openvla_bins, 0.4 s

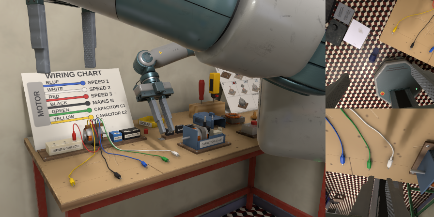R 14 70 946, 31 91 -27, 83 -12 54, 25. L -192 -91 576, 0 97 22, 38 -21 90, 128. Base. Camera 1174, 0 -97 -22

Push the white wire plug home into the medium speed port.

142 158 137 108 131 114 49 128 128 128 128 128 128 255 128 128 128
